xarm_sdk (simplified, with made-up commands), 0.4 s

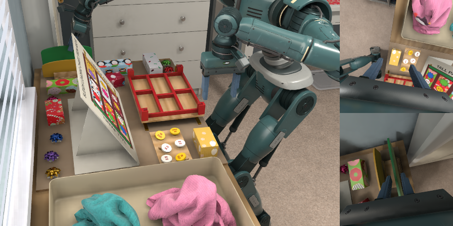R 687 -379 116, 41 -6 -91, -15 -99 0, 25. L 400 340 251, 0 1 -100, 98 -17 -1, 72. Base. Camera 898 1141 817, -33 -76 -56, -92 38 4
right.set_servo_cartesian([687.2, -379.1, 116.2, -179.9, -24.3, -8.6])
right.set_gripper_position(197)
left.set_servo_cartesian([399.6, 340.1, 251.4, -179.7, -0.3, 80.0])
left.set_gripper_position(556)
base.move(0.0, 0.0, 0.0)

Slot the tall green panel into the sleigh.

right.set_servo_cartesian([687.5, -379.1, 107.8, -179.9, -24.4, -8.6])
right.set_gripper_position(4)
left.set_servo_cartesian([399.6, 340.2, 251.3, -179.7, -0.3, 80.0])
base.move(-0.1, 0.2, 0.0)
